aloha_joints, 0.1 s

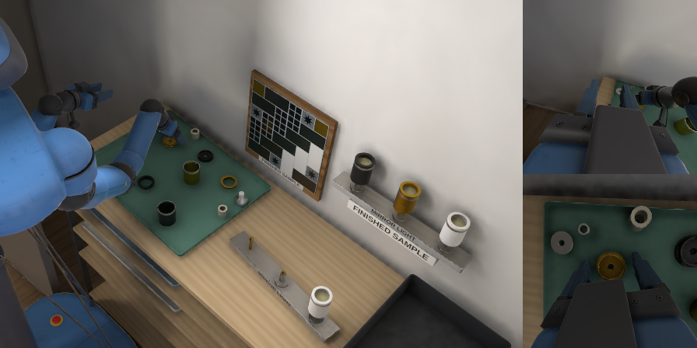R joints -32 41 55 -8 -71 19, 670 118 27, 42 11 -90, 25 -97 0, 78. L joints 8 -11 142 0 -60 0, 518 272 233, 94 12 -32, 13 -99 0, 42. Torso joints 680. Base. Camera -368 -1126 1573, 54 42 -73, 68 -73 8
[0.131, -0.191, 2.486, 0.008, -1.047, -0.003, 0.44, -0.559, 0.712, 0.957, -0.142, -1.238, 0.329, 0.83, 0.680, 0.000, 0.000, 0.000]

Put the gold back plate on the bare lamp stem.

[0.131, -0.191, 2.486, 0.008, -1.048, -0.003, 0.44, -0.559, 0.712, 0.939, -0.143, -1.219, 0.331, 0.83, 0.680, 0.000, 0.000, 0.000]
